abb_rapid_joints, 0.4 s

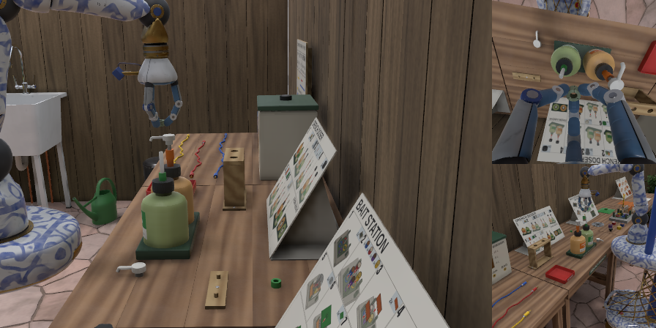R joints -4 5 20 96 -2 79 -44, 421 146 320, 0 0 -100, 38 93 0, 16, tips 0 -17 146, 14 8 146, -13 7 146. Torso joints 508. Base. Camera 645 -1099 549, -1 96 -26, 100 1 -2
MoveAbsJ [-3.6,5.4,20.1,96.5,-2.1,78.6,-43.7], vmax, fine, tool0;
g_MoveTo 15.6;
Set_thumb [0.0,-16.7,145.9];
Set_index [13.9,7.8,145.9];
Set_middle [-12.7,7.3,146.1];
Set_torso [508.3];
Set_base [0.0,0.0,0.0];

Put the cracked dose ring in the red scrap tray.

MoveAbsJ [-13.5,12.2,25.4,89.5,-5.3,79.7,-28.5], vmax, fine, tool0;
g_MoveTo 0.9;
Set_thumb [0.0,-6.9,141.0];
Set_index [2.2,1.0,139.2];
Set_middle [-0.1,-0.5,138.6];
Set_base [0.2,-0.2,0.0];
